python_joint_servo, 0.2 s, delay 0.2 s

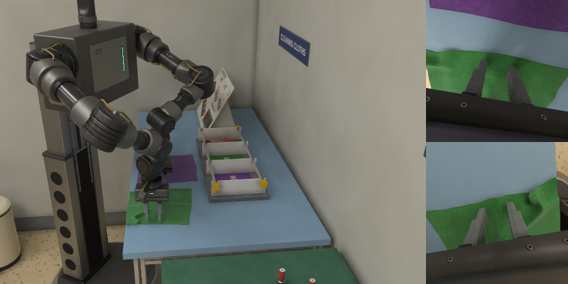R joints 77 27 -119 106 -59 -21 52, 412 -209 823, 0 0 -100, -91 -41 1, 32. L joints 74 -9 -119 98 -66 -20 133, 327 -23 823, 0 0 -100, 90 43 0, 32. Torso joints 837. Base. Camera 1083 -1252 1662, -36 84 -41, 92 40 1
right.servo_j([1.340, 0.473, -2.078, 1.855, -1.034, -0.359, 0.910])
right.gripper.move(0.032)
left.servo_j([1.288, -0.164, -2.084, 1.717, -1.147, -0.341, 2.325])
left.gripper.move(0.032)
torso.move(0.837)
base.move(0.000, 0.000, 0.000)

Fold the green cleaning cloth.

right.servo_j([1.329, 0.465, -2.104, 1.830, -0.996, -0.363, 0.889])
left.servo_j([1.265, -0.165, -2.097, 1.687, -1.129, -0.352, 2.297])
